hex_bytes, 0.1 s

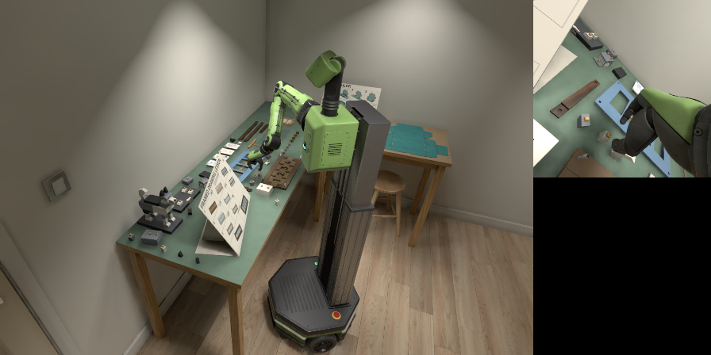R -45 994 1529, 6 99 16, -96 1 30, 18, tips 15 23 124, 15 70 126, 7 43 74, -10 40 66. Base. Camera 1072, 1 57 82, 100 -2 0

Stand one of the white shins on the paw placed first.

800800800800800800CFD800800800800800800800800800800800800800800800
